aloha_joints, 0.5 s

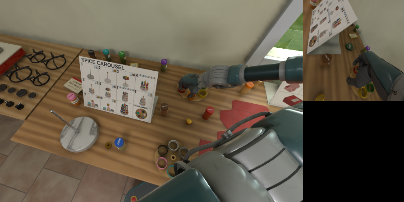R joints 5 97 -46 114 -135 16 -132, 404 -392 163, 0 4 -100, 99 12 1, 29, tips 15 16 124, 15 78 125, 6 44 74, -10 40 66, -22 39 60. Torso joints 816. Base. Head -29 57. Camera 112 -39 744, 47 -26 -84, -48 -88 0
[0.095, 1.700, -0.808, 1.983, -2.349, 0.275, -2.309, 0.30, 0.015, 0.016, 0.124, 0.015, 0.078, 0.125, 0.006, 0.044, 0.074, -0.010, 0.040, 0.066, -0.022, 0.039, 0.060, 0.816, 0.000, 0.000, 0.000, -0.500, 1.001]

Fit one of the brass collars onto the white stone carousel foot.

[0.071, 1.471, -0.734, 2.091, -2.201, 0.411, -2.681, 0.31, 0.015, 0.017, 0.124, 0.015, 0.078, 0.125, 0.006, 0.044, 0.075, -0.010, 0.040, 0.067, -0.021, 0.039, 0.060, 0.816, 0.000, 0.000, 0.000, -0.499, 1.000]
